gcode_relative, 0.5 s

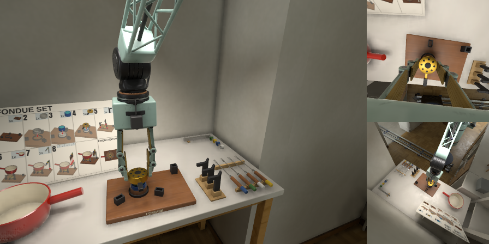R 1034 143 823, 0 0 -100, -5 -100 0, 62. Camera 462 223 1200, 87 -36 -34, -37 -93 3

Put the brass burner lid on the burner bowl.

G91 G1 X-0.1 Y0.1 Z-5.7 A0.0 B0.3 C-0.1 S52.6
